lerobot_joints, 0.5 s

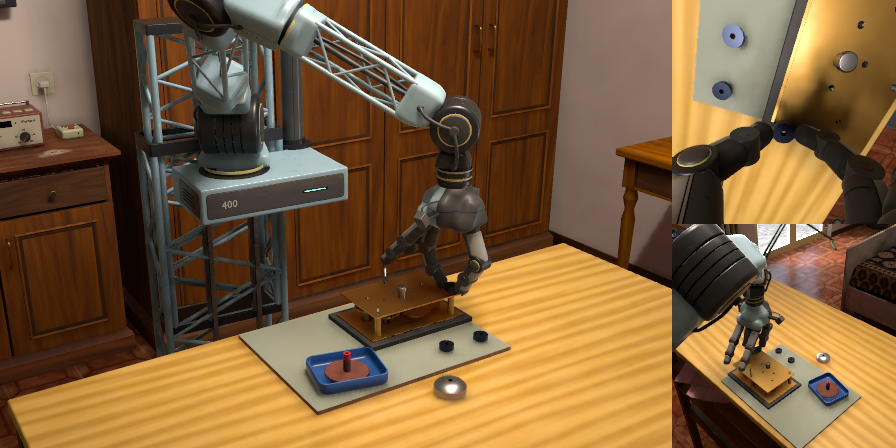R joints 29 48 62 103 -48 60 -146, 694 158 88, 0 1 -100, -95 -30 0, 22, tips 0 -24 175, 30 124 157, 0 21 178, -30 124 157. Torso joints 469. Camera 1800 -636 699, -83 43 -35, 46 89 -1
{"j1.pos": 28.9, "j2.pos": 47.7, "j3.pos": 61.7, "j4.pos": 103.5, "j5.pos": -48.1, "j6.pos": 59.6, "j7.pos": -146.0, "grip.pos": 14, "thumb_x.pos": 0.0, "thumb_y.pos": -23.5, "thumb_z.pos": 175.4, "index_x.pos": 30.3, "index_y.pos": 124.5, "index_z.pos": 157.2, "middle_x.pos": 0.0, "middle_y.pos": 21.3, "middle_z.pos": 177.9, "ring_x.pos": -30.3, "ring_y.pos": 124.3, "ring_z.pos": 156.9, "t1.pos": 468.6}

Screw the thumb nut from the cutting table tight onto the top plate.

{"j1.pos": 25.8, "j2.pos": 44.0, "j3.pos": 55.7, "j4.pos": 103.5, "j5.pos": -42.4, "j6.pos": 56.1, "j7.pos": -119.2, "grip.pos": 3, "thumb_x.pos": 0.0, "thumb_y.pos": -15.4, "thumb_z.pos": 173.5, "index_x.pos": 30.3, "index_y.pos": 117.4, "index_z.pos": 163.2, "middle_x.pos": 0.0, "middle_y.pos": 8.2, "middle_z.pos": 173.5, "ring_x.pos": -30.3, "ring_y.pos": 117.2, "ring_z.pos": 163.0, "t1.pos": 468.3}
